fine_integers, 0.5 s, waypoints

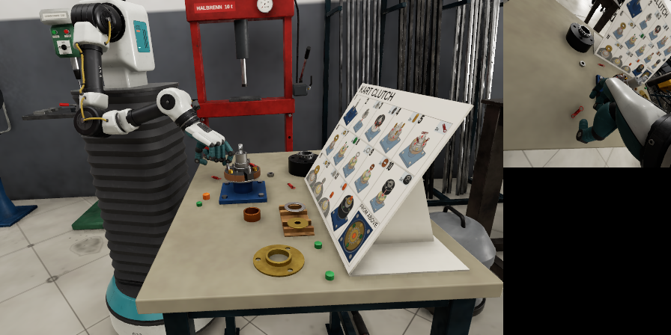R 437 -320 892, 0 1 -100, 100 -7 0, 31, tips 16 15 108, 16 79 108, 6 43 74, -10 40 66, -21 39 60. Base. Camera 762 -1151 1185, -23 92 -32, 97 23 -5
43679,-32025,89157,-22966,-21396,-82,3103,1551,1515,10774,1575,7887,10776,631,4349,7407,-983,4036,6590,-2101,3934,5982,0,0,0

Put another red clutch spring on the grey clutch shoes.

43696,-31962,88404,-26654,-16621,14,3149,1561,1507,10773,1572,7901,10780,632,4364,7369,-991,4036,6593,-2074,3936,5993,4,9,-1
